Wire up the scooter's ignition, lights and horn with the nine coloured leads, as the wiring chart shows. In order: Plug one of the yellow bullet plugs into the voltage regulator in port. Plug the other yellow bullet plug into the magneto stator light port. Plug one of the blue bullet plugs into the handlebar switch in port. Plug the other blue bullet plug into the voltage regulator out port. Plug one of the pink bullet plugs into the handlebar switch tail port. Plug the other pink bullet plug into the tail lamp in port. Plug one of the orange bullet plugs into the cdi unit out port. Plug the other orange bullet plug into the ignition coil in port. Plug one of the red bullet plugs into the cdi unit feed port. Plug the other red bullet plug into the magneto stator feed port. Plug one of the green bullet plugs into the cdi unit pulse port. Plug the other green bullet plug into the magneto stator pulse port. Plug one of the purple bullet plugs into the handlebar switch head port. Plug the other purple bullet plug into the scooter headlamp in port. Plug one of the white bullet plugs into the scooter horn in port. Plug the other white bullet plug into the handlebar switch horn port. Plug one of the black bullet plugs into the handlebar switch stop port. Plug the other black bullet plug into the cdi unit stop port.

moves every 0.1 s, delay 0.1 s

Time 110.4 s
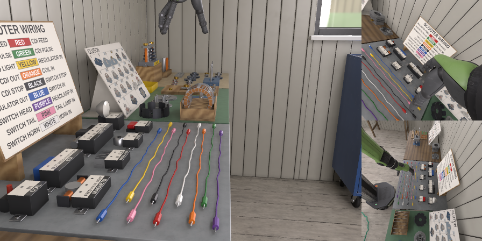C517 R501507495500600500402500481096t515488623i521606624m504606625r487607622e549393521

hold
Rm500498500
Ri498500500m500481499r500489501
Ri496500500m500456485r500458494
Ri495500500m502446462r502437467
Rm502461457r503452448
Ri498500500m502484471r502481459
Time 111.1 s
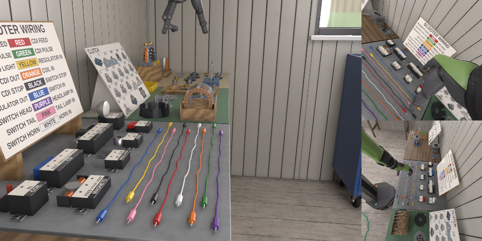C517 R501507495500600500402500481079t515488623i517606624m504559607r488560612e549393521

Rr501497481
Rm500499494r500499493
Rt500501500i500499500m500500495r500500495
R504503506500501502500t500509501i500491501
R511508516501504504500t500514501i500488501
